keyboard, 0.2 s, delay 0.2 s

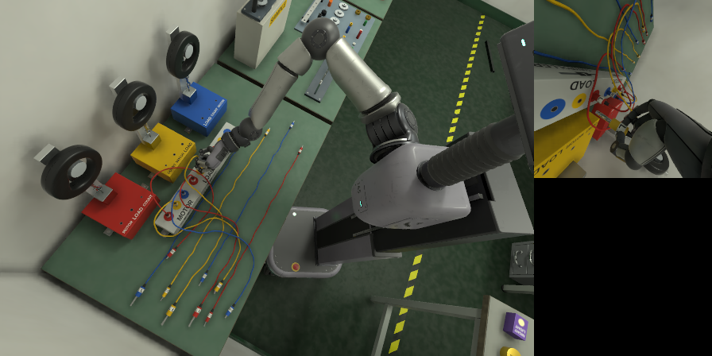R -96 759 344, -85 49 19, -17 8 -98, 1, tips 14 31 89, 15 51 91, 5 38 53, -8 36 47. Base. Camera 891, 16 92 36, 99 -17 0

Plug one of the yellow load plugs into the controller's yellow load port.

> a1 f9 x1
